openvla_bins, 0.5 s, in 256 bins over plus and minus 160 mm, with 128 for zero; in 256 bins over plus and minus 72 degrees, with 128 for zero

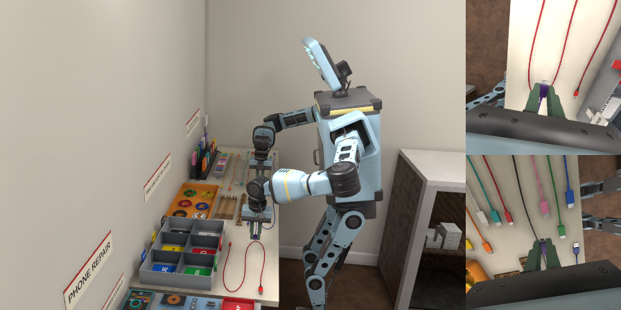R 137 133 1943, -3 93 36, 99 7 -11, 11. L 86 311 1463, -3 93 35, -99 -7 10, 15. Base. Camera 872, 3 -93 -35

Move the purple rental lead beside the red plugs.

132 95 215 128 128 129 0 127 94 215 128 128 128 0 128 128 128
